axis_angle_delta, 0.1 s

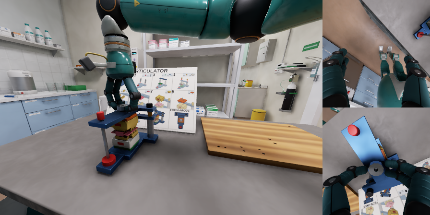R 503 -60 124, 0 0 -100, 91 42 0, 34, tips 0 -26 130, 12 25 131, -12 25 131. L 398 227 232, 0 0 -100, 0 -100 0, 126, tips 0 75 145, 12 -74 147, -12 -74 147. Base. Head -24 14. Camera 193 -38 207, 88 -39 -25, -41 -91 0

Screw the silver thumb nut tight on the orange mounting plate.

right position: 0.0 0.0 0.0; rotation: 0.00 0.01 1.00 2.0; thumb: 0.0 0.1 0.0; index: 0.0 -0.1 0.0; middle: 0.0 0.0 0.0
base: 0.0 0.0 0.0
